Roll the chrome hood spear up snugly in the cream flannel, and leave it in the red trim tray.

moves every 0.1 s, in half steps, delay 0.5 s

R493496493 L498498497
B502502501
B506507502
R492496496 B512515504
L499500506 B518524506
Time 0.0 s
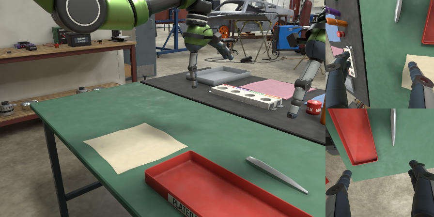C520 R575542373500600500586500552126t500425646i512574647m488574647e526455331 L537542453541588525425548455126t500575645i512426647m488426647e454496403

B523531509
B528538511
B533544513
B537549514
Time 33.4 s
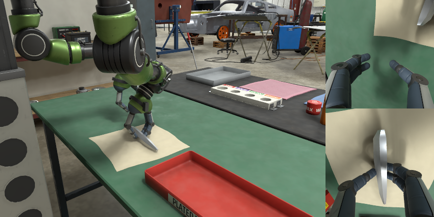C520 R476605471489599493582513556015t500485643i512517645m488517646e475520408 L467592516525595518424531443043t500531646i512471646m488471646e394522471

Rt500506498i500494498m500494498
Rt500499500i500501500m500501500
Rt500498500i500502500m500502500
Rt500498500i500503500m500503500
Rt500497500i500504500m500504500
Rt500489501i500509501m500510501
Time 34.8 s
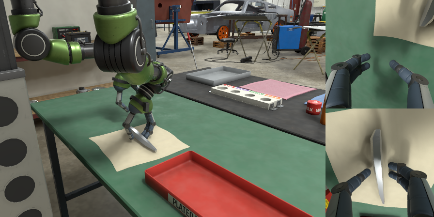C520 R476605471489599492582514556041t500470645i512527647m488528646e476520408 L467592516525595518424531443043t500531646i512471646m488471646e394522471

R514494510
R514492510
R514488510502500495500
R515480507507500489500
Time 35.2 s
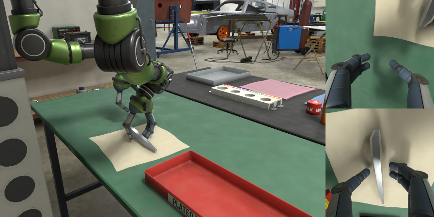C520 R477605471489599492582514556043t500469646i512529647m488529646e476520409 L467592516525595518424531443043t500531646i512471646m488471646e394522471

R514474503513500482500t500501500 L501498497
R516472496517500477500 L504498494500502500500
R520476490520502469500 L511498489500506500500
R526482484522504466500t500501499 L516498486500510500500
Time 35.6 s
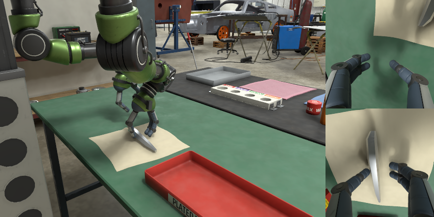C520 R479604473489599492582514556043t500469646i512529647m488529646e477520410 L467592516525595518424531443043t500531646i512471646m488471646e394522471

R529486481523506464500t500501500 L520500484500510500500
R537488478522506466500 L523502483501510502500
R553492470516504475500 L532510477498508505500
R571500463 L544520469495506508500
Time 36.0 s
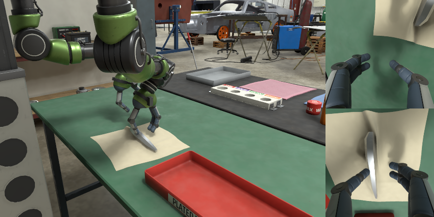C520 R483600474499600499583501556043t500469646i512529647m488529646e474521403 L468592515525595518423531444043t500531646i512471646m488471646e394522471

R590508456501502502500t500499500 L556530460492504512500
R600514452492502512500 L561538458489502517500
R594520454487502522500 L556540462485502523500
R580526462482500526500 L548538469483500528500
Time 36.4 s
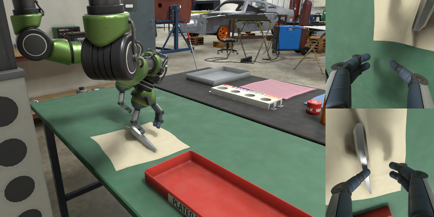C520 R488597471519597512582478552042t500470646i512529647m488529646e471522391 L471592513526595517420531448043t500531646i512471646m488471646e397522473

R557524475484500525500 L534530477484500525500
R537518484486500520500 L523520483488500519500
R517510489 L509510490492500512500
L502502495
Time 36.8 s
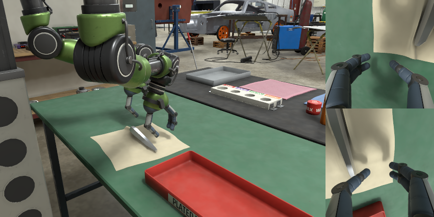C520 R503599464518598511583479551043t500469646i512529647m488529646e471522393 L480598507518598512417522449043t500531646i512471646m488471646e409520478

hold
hold
hold
hold
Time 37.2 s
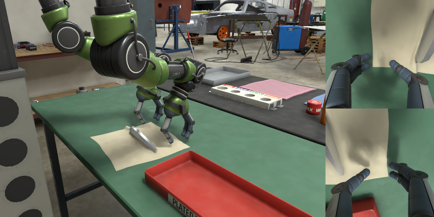C520 R513603460504600503585495552043t500469646i512529647m488529646e478521401 L487603503504600503415505448043t500531646i512471646m488471646e423517482

hold
hold
R498498501 L498498501
R498498501
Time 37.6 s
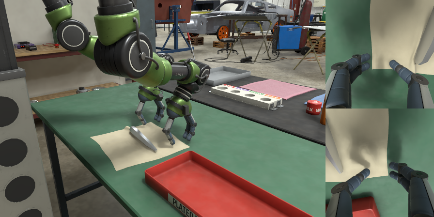C520 R513603459503600502585496552043t500469646i512529647m488529646e478521401 L486603502503600502415503448043t500531646i512471646m488471646e424516482

hold
hold
R498504501498500501500t500505500i500496500m500496500 L499504498t500496500i500504500m500504500
R496508501499500503500i500495500 L499508498499500503500t500495500
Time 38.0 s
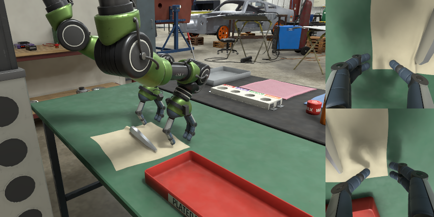C520 R514603459503600502585496552043t500469646i512529647m488529646e478521401 L487603502503600502415503448043t500531646i512471646m488471646e424516482

R494514502498500505500t500505500i500495500m500495500 L497514499498500505500t500495500i500504500m500504500
R494518500496500508500t500505500i500495500m500496500 L497518499496500508500t500495500i500504500m500504500
R494516500496500506500t500505500i500495500m500496500 L495516498496500506500t500495500i500504500m500504500
R495510498t500505500i500495500m500496500 L497510497t500495500i500504500m500504500
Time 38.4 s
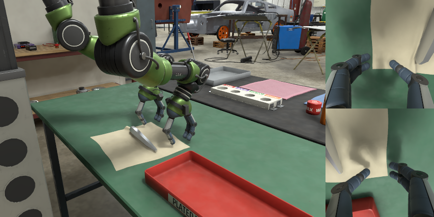C520 R514603460503600502585496552043t500469646i512529647m488529646e478521401 L487603503503600502415503448043t500531646i512471646m488471646e424516483

R492504496499500503500t500505500i500495500m500496500 L492506496t500495500i500504500m500504500
R492504495t500505500i500496500m500496500 L492502496t500495500i500504500m500504500
R492504495t500505500i500496500m500496500 L492502495t500495500i500504500m500504500
R493504494t500505500i500496500m500496500 L492502495t500495500i500504500m500504500
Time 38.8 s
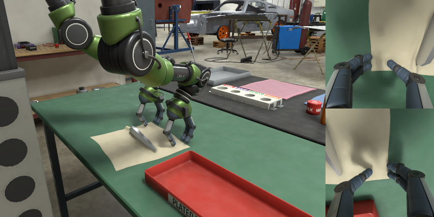C520 R513606460500600500585501552029t500477646i512522646m488523646e480521404 L487606502499600500415500447030t500524646i512476646m488476646e428515484

R493504494t500505500i500496501m500496501 L492502496t500495500i500504500m500504500
R494504496t500505500i500496501m500496501 L492502496t500495500i500504500m500504500
R492504495t500505500i500496500m500496500 L492502496t500495500i500504500m500504500
R492504495t500505500i500495500m500495500 L492502496t500496500i500504500m500504500
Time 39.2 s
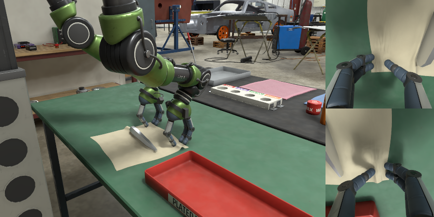C520 R512607460498600499585502552018t500482646i512517646m488519646e480520404 L486607502499600499415499447020t500518645i512481646m488481646e428515484

R492504495t500505500i500495500m500496500 L494502496t500496500i500504500m500504500
R492504495t500504500m500496500 L494502496t500496500m500504500
Rt500504500i500496500m500496500 Lt500496501i500504501m500504501
Rt500504500i500496500m500496500 L495502498t500496501m500504501
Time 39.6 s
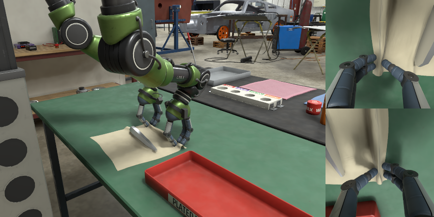C520 R511607459499600499585502552007t500488645i512512646m488513646e479521403 L485607501499600499415499447009t500511645i512485646m488485646e427515483

R494498496502500495500t500504500i500496500m500496500 L494498496503500497500t500496500i500504500m500505500
R492492495505500490500t500499500i500495500m500496500 L492492495506500493500t500496500i500505500m500506500
R488478492510500481500i500494500m500495500 L486478492511500483500i500506500m500507499
R484466491515500477500i500494499m500494499 L484464491515500477500t500499500m500508499
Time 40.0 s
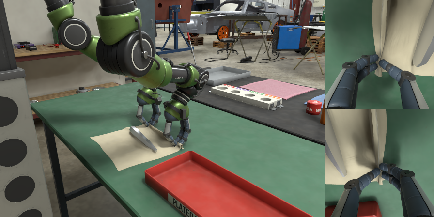C520 R510607459498600499585502552000t500494645i512507646m488508646e479521403 L484607501499600499415499447000t500506645i512490646m488490647e426516483

R483462489515500477500t500501499m500494499 L481462490513500478500t500498499i500508499m500508498
R486470490510500481500t500513494i500491495m500492496 L486470490510500481500t500490496i500507497m500509496
R493482494507500489500t500523488i500484491m500485492 L492482495507500489500t500479489i500515492m500516492
Rt500530481i500478486m500479487 Lt500470481i500522487m500524486
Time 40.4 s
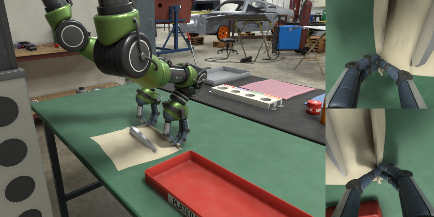C520 R510606458503600502585497552000t500492646i512505648m488506647e476521399 L484605500503600502415503448000t500505647i512492648m488492648e421517481

Rt500529482i500478487 L501498502t500469479i500524486m500526485
R500500500
Lt500470480
hold
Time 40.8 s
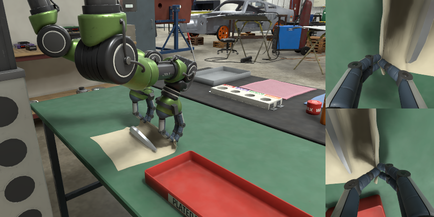C520 R507600457515599509584483552000t500492646i512503647m488504647e470522390 L481600499514599509416517448000t500505647i512494648m488494648e409520476

hold
hold
hold
hold
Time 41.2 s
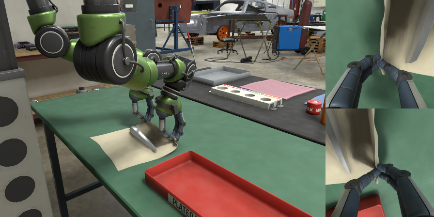C520 R508600457515598509584483551000t500493645i512503647m488504647e470522390 L482600499515598509416517448000t500504646i512494648m488494648e409520476

hold
hold
hold
hold
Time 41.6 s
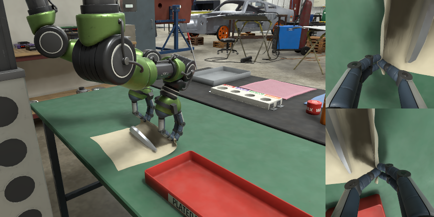C520 R508600457515598509584482551000t500493645i512503647m488504647e470522390 L481600499515598509416517448000t500504646i512494648m488494648e409520476

hold
hold
hold
hold
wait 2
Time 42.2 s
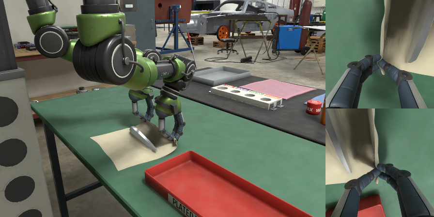C520 R508600457515598509584483551000t500493645i512503647m488504647e470522390 L481600499515598509416517448000t500504646i512494648m488494648e409520476

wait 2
R488494492501500497500 L489496493501500497500
R475490484502500495500 L475490484502500495500
R450484470504500492500 L452484469505500492500
R430480460505500492500 L433480457505500492500
R415486451 L421486448504500492500
R412494447 L418494447501500497500
R420512451498500505500 L427510455497500503500
R434524461493500511500m500479488 L444524463493500511500
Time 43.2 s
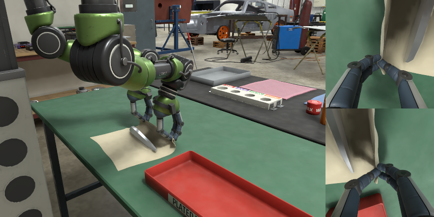C520 R504599455517598510584480551000t500493645i512503647m488504647e467521385 L478599497517598510417520448000t500504646i512494647m488494648e403521474

R453532471491500516500 L461532476491500516500
R466532478488500519500 L472532483488500519500
R481524488490500519500 L483524489489500517500
R489516493492500514500 L489516493490500514500
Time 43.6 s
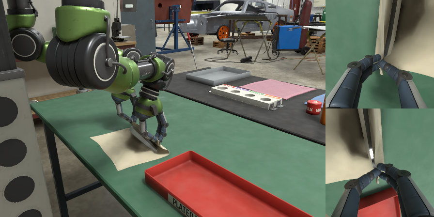C520 R490597447519597511583477551000t500493645i512503647m488504647e463519372 L465597489519597512417523449000t500504646i512495647m488494648e388521470

R494506496495500508500
hold
hold
R497500499
